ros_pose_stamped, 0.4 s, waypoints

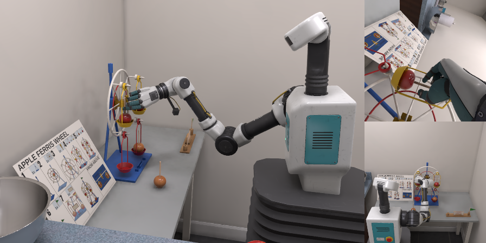R 699 -207 315, 94 1 -35, 1 100 6, 10, tips 15 30 125, 15 64 126, 6 45 72, -10 40 65, -21 39 58. Base. Camera 270 1072 738, 14 -93 -34, -98 -17 4
pose: {position: {x: 0.6987, y: -0.2067, z: 0.3149}, orientation: {x: 0.021, y: 0.820, z: 0.022, w: 0.571}}
gripper: {position: 0.0096}
thumb: {thumb_x: 0.0146, thumb_y: 0.0296, thumb_z: 0.1248}
index: {index_x: 0.0154, index_y: 0.0635, index_z: 0.1258}
middle: {middle_x: 0.0064, middle_y: 0.0447, middle_z: 0.0722}
ring: {ring_x: -0.0096, ring_y: 0.0396, ring_z: 0.0646}
little: {little_x: -0.0210, little_y: 0.0387, little_z: 0.0585}
base: {forward: 0.0000, left: 0.0000, turn_left: 0.000}

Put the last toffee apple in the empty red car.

pose: {position: {x: 0.6756, y: -0.2070, z: 0.3221}, orientation: {x: 0.021, y: 0.820, z: 0.022, w: 0.571}}
gripper: {position: 0.0099}
thumb: {thumb_x: 0.0146, thumb_y: 0.0297, thumb_z: 0.1248}
index: {index_x: 0.0154, index_y: 0.0636, index_z: 0.1257}
middle: {middle_x: 0.0064, middle_y: 0.0437, middle_z: 0.0732}
ring: {ring_x: -0.0096, ring_y: 0.0403, ring_z: 0.0659}
little: {little_x: -0.0206, little_y: 0.0388, little_z: 0.0585}
base: {forward: -0.0002, left: 0.0004, turn_left: 0.000}
